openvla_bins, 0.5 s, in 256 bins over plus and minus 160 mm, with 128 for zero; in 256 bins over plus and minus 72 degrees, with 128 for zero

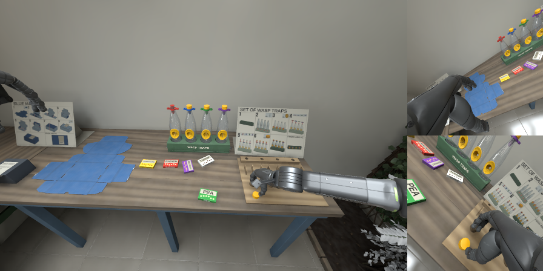R 244 237 653, 0 81 59, -17 -58 80, 46, tips 15 17 124, 24 78 126, 6 77 125, -10 40 66, -21 39 59. L -436 -46 341, 0 81 59, 8 59 -80, 86, tips 15 4 125, 23 -97 126, 6 -97 125, -10 -40 66, -22 -39 60. Base. Head 0 36. Camera 647, 0 -81 -59

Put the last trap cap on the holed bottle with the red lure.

128 132 131 128 129 128 121 128 128 128 128 128 128 128 128 128 128 128 128 128 128 128 128 128 128 128 128 128 227 128 128 128 128 128 128 128 128 128 128 128 128 128 128 128 128 128 128 128 128
